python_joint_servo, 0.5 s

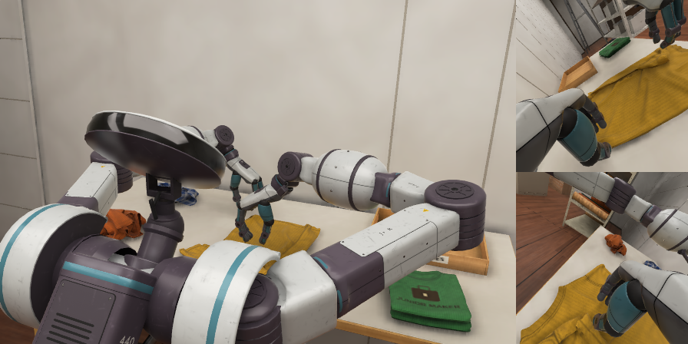R joints 144 40 -98 110 115 -54 -24, 661 18 905, 0 -1 -100, 4 100 -1, 28, tips 21 34 153, 29 81 155, 6 82 155. L joints 135 30 -95 51 130 -77 -70, 950 180 878, 1 0 -100, -5 100 0, 30, tips 21 -33 153, 30 -83 154, 6 -83 154. Torso joints 232. Base. Camera -482 -473 1487, 88 37 -30, 40 -92 3
right.servo_j([2.511, 0.707, -1.706, 1.926, 2.009, -0.942, -0.412])
right.gripper.move(0.028)
right.move_thumb(0.021, 0.034, 0.153)
right.move_index(0.029, 0.081, 0.155)
right.move_middle(0.006, 0.082, 0.155)
left.servo_j([2.354, 0.525, -1.660, 0.894, 2.261, -1.348, -1.215])
left.gripper.move(0.030)
left.move_thumb(0.021, -0.033, 0.153)
left.move_index(0.030, -0.083, 0.154)
left.move_middle(0.006, -0.083, 0.154)
torso.move(0.232)
base.move(0.000, 0.000, 0.000)

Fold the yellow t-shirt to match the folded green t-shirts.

right.servo_j([2.522, 0.565, -1.712, 1.879, 1.972, -0.889, -0.313])
right.move_thumb(0.021, 0.033, 0.153)
right.move_index(0.029, 0.082, 0.155)
right.move_middle(0.006, 0.082, 0.154)
left.servo_j([2.348, 0.517, -1.657, 0.887, 2.260, -1.350, -1.223])
left.move_thumb(0.022, -0.033, 0.153)
left.move_middle(0.006, -0.084, 0.154)
